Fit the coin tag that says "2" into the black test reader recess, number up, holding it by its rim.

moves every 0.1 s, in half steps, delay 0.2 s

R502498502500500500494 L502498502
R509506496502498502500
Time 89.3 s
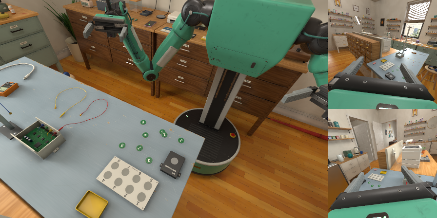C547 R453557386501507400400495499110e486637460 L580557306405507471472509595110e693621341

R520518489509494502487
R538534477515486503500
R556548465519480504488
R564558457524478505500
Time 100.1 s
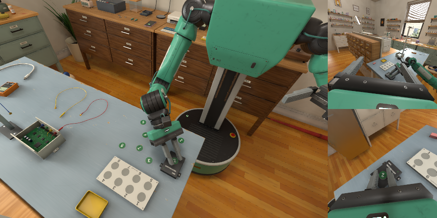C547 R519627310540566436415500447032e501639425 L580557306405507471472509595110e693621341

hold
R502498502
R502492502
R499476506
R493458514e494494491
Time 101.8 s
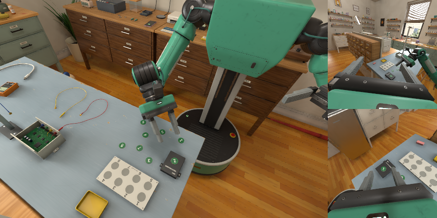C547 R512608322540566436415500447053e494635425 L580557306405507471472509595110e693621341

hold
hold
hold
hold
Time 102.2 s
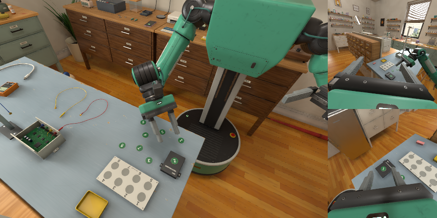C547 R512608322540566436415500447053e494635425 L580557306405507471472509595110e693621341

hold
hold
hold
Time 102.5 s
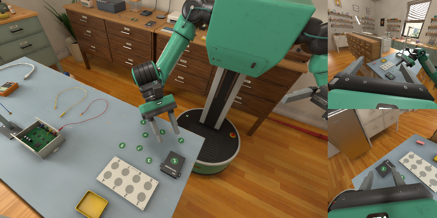C547 R512608322540566436415500447053e494635425 L580557306405507471472509595110e693621341

hold
hold
hold
hold
hold
hold
R500498502
done
